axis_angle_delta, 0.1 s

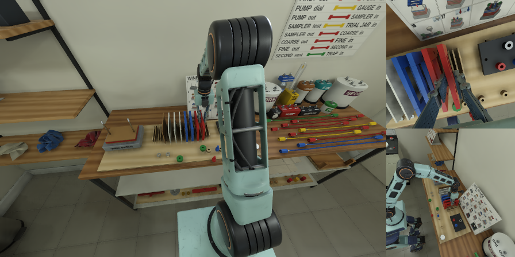R 556 -8 118, 1 0 -100, -3 -100 0, 20. Base. Camera -1 124 638, 68 -9 -73, -14 -99 0

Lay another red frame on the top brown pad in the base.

position: 0.0 0.0 0.0; rotation: 0.13 0.99 0.00 0.5; gripper: 0.0
base: 0.0 0.0 0.0
